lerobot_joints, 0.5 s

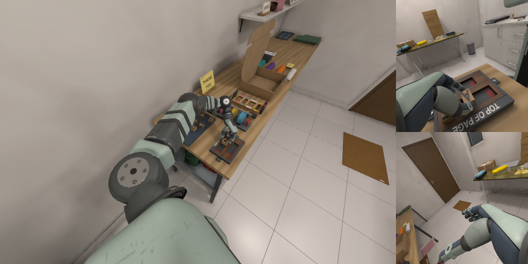R joints 158 69 69 142 73 14 68, 460 -226 385, 68 65 -33, 61 -75 -24, 81, tips 13 -10 103, 18 89 104, 3 90 105, -11 90 102. L joints 91 33 21 44 -61 -82 -34, 476 267 40, -54 -10 -84, -20 98 0, 14, tips 12 -21 104, 13 -57 105, 6 -37 53, -8 -36 47. Torso joints 694. Base. Head 49 51. Camera 103 57 621, 40 47 -78, 76 -65 0
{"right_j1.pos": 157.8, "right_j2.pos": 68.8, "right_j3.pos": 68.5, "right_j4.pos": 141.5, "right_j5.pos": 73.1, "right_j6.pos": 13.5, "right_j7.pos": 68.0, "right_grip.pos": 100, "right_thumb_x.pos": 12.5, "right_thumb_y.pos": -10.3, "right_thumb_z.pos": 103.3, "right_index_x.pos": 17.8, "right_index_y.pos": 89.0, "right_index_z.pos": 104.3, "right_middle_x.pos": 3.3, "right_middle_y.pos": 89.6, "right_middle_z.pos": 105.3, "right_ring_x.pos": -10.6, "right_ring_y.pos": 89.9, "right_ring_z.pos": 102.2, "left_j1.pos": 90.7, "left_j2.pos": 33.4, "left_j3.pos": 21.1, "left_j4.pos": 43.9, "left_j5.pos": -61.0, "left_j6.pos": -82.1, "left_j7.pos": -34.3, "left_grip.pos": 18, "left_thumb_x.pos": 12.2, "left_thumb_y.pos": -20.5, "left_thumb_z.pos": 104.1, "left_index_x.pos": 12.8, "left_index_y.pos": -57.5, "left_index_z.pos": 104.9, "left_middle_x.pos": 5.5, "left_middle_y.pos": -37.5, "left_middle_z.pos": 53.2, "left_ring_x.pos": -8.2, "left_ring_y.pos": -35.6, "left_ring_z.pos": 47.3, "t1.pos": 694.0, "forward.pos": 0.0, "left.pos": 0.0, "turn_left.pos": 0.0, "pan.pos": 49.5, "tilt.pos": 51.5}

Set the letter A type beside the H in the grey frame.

{"right_j1.pos": 157.8, "right_j2.pos": 68.8, "right_j3.pos": 68.5, "right_j4.pos": 141.5, "right_j5.pos": 73.1, "right_j6.pos": 13.5, "right_j7.pos": 68.0, "right_grip.pos": 100, "right_thumb_x.pos": 12.5, "right_thumb_y.pos": -10.3, "right_thumb_z.pos": 103.3, "right_index_x.pos": 17.8, "right_index_y.pos": 89.0, "right_index_z.pos": 104.3, "right_middle_x.pos": 3.3, "right_middle_y.pos": 89.6, "right_middle_z.pos": 105.3, "right_ring_x.pos": -10.6, "right_ring_y.pos": 89.9, "right_ring_z.pos": 102.2, "left_j1.pos": 88.8, "left_j2.pos": 32.9, "left_j3.pos": 23.1, "left_j4.pos": 41.6, "left_j5.pos": -58.7, "left_j6.pos": -83.5, "left_j7.pos": -36.3, "left_grip.pos": 0, "left_thumb_x.pos": 14.3, "left_thumb_y.pos": -37.6, "left_thumb_z.pos": 99.4, "left_index_x.pos": 14.7, "left_index_y.pos": -42.1, "left_index_z.pos": 100.3, "left_middle_x.pos": 5.5, "left_middle_y.pos": -37.5, "left_middle_z.pos": 53.2, "left_ring_x.pos": -8.2, "left_ring_y.pos": -35.7, "left_ring_z.pos": 47.3, "t1.pos": 694.0, "forward.pos": 0.1, "left.pos": -0.1, "turn_left.pos": 0.0, "pan.pos": 49.5, "tilt.pos": 51.4}
